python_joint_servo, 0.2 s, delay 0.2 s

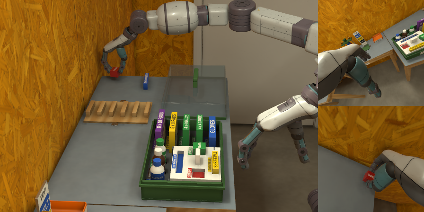R joints 133 54 -104 51 88 -50 18, 966 -648 57, 0 0 -100, 96 -29 0, 31, tips 22 33 153, 30 84 154, 6 84 154. L joints 137 97 -69 124 90 -84 27, 543 500 273, 0 0 -100, -100 0 0, 119, tips 21 14 152, 30 -130 154, 6 -130 154. Torso joints 274. Base. Camera 848 1505 913, -3 -90 -44, -100 5 -2
right.servo_j([2.321, 0.937, -1.817, 0.898, 1.533, -0.870, 0.312])
right.gripper.move(0.031)
right.move_thumb(0.022, 0.033, 0.153)
right.move_index(0.030, 0.084, 0.154)
right.move_middle(0.006, 0.084, 0.154)
left.servo_j([2.391, 1.691, -1.207, 2.158, 1.563, -1.462, 0.476])
left.gripper.move(0.119)
left.move_thumb(0.021, 0.014, 0.152)
left.move_index(0.030, -0.130, 0.154)
left.move_middle(0.006, -0.130, 0.154)
torso.move(0.274)
base.move(0.000, 0.000, 0.000)

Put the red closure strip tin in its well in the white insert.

right.servo_j([2.340, 0.946, -1.818, 0.934, 1.512, -0.887, 0.342])
right.gripper.move(0.016)
right.move_thumb(0.023, 0.046, 0.150)
right.move_index(0.030, 0.076, 0.152)
right.move_middle(0.006, 0.079, 0.152)
left.servo_j([2.391, 1.692, -1.207, 2.158, 1.564, -1.461, 0.476])
